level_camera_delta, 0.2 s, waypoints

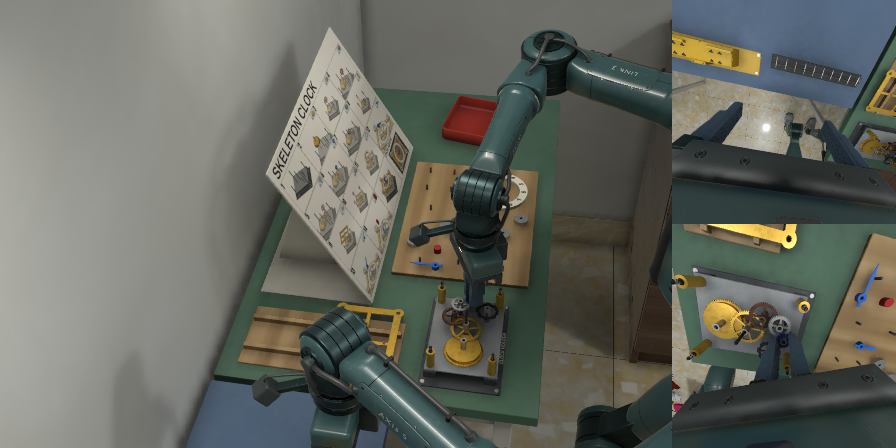R 145 1076 987, 0 100 0, -21 0 98, 14. L -51 967 634, 0 100 0, 22 0 97, 110. Base. Camera 1139, -4 68 73, 100 7 0

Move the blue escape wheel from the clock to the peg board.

R500500500500501500486 L500500500 B500500500
